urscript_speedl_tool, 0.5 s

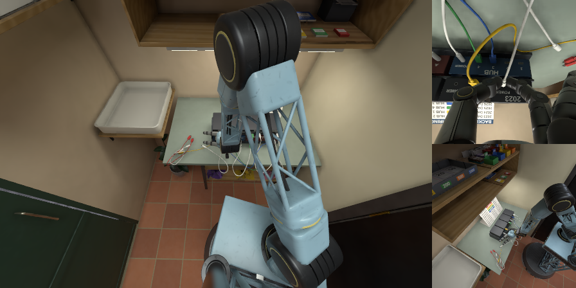R 55 788 571, -3 74 68, -100 -2 -2, 5, tips 0 -15 175, 30 125 157, 0 13 177, -30 124 158. Base. Camera 899, 0 83 55, 100 0 0

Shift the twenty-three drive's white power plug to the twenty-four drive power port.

speedl(in_tool([0.017, 0.000, -0.016, 0.00, 0.00, 0.00]), a=5)
rq_move(255)
set_thumb([0.000, 0.000, 0.000])
set_index([0.000, 0.000, 0.000])
set_middle([0.000, 0.000, 0.000])
set_ring([0.000, 0.000, 0.000])
set_base([0.000, 0.000, 0.000])
